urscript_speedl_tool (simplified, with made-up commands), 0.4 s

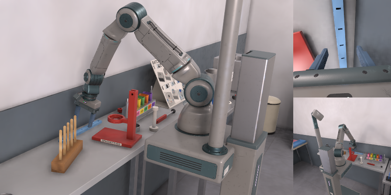R -248 644 1649, -20 97 11, -87 -23 43, 68. Base. Camera 701, 2 30 95, 100 -7 0

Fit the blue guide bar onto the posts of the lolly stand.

speedl(in_tool([0.000, -0.002, 0.074, 0.00, -0.01, 0.02]), a=5)
rq_move(171)
set_base([0.000, 0.000, 0.000])
